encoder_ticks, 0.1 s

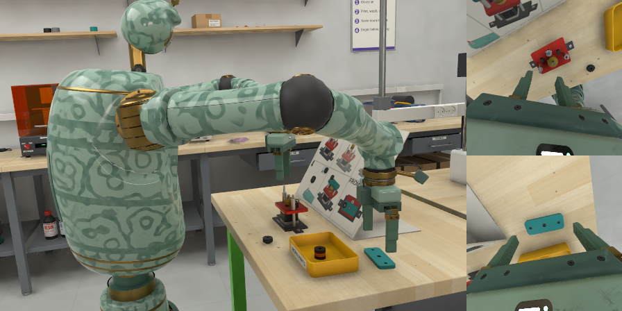R joints 108 47 -120 85 -104 80 -156, 540 -324 908, 1 1 -100, -22 -97 -1, 110. L joints 106 10 -99 93 127 -98 70, 449 -13 992, 1 0 -100, -68 -73 0, 46. Torso joints 315. Base. Camera 21 -1025 1262, 26 95 -19, 96 -28 -6
3272,2584,687,3015,868,2962,278,110,3258,2163,924,3112,3498,928,2839,46,315,0,0,2048

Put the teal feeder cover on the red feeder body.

3251,2578,688,3003,866,2943,282,110,3275,2261,920,3202,3507,922,2831,46,315,0,0,2048
